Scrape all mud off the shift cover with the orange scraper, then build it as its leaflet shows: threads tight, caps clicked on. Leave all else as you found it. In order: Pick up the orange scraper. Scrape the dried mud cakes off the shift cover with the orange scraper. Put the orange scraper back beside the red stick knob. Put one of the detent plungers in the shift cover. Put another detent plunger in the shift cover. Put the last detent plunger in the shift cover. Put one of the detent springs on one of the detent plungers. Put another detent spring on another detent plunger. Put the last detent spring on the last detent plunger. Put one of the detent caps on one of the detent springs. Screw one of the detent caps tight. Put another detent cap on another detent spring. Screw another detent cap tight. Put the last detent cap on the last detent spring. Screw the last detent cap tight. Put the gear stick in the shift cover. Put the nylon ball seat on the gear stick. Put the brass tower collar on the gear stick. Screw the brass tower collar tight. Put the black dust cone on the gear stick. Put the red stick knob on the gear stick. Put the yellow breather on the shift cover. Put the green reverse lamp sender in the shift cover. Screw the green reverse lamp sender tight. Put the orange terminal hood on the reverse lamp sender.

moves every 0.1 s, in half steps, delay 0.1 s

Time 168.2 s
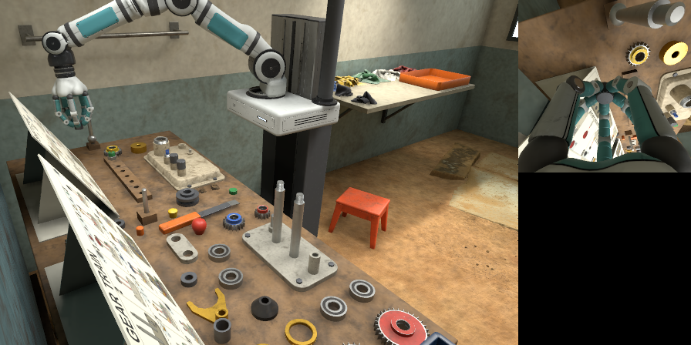C527 R355607547511599493586487450021t500483646i517495646m511516646r488515646l482495646e442508573

R602494477500470500500
R602498477501470497500
R600502478501468497500
R600504478499468498500
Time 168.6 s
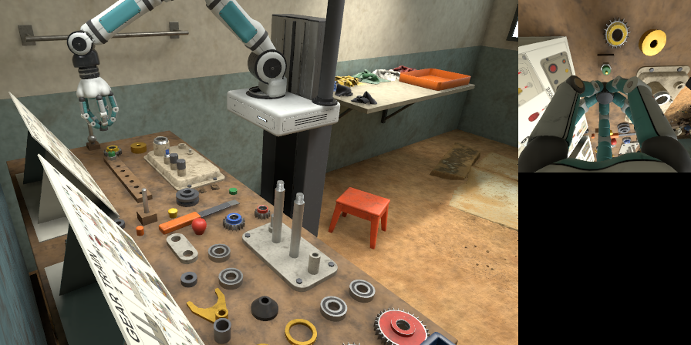C527 R378606542512599496595487472021t500483646i517495646m511516646r488515646l482495646e456495572

R601506480499468498500
R601510480501468497500
R600514478501470497500t499514492i481506488m487484488r514484488l518505489
R600516478499470498500t499511494i485505492m490488492r511488492l513504493
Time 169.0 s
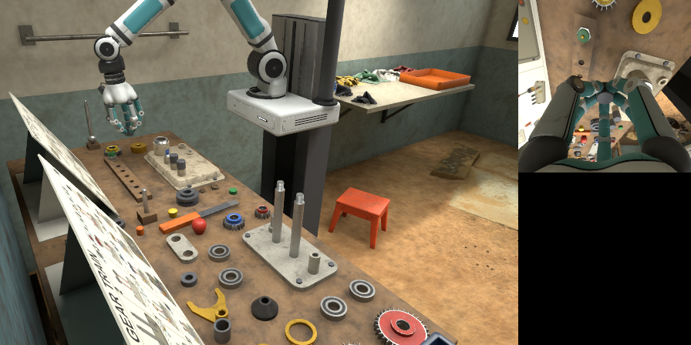C527 R400608537513599500599487497021t500483646i517495646m511516646r488515646l482495646e468487570

R599518480499470498500t499513493i483505490m488486490r512487490l516504491
R595518480499470496500t499514492i481506488m487485488r514485488l518505489
R577520484499474496500t499516491i479507487m486483487r515483487l520506488
R554518490499482498500t499516491
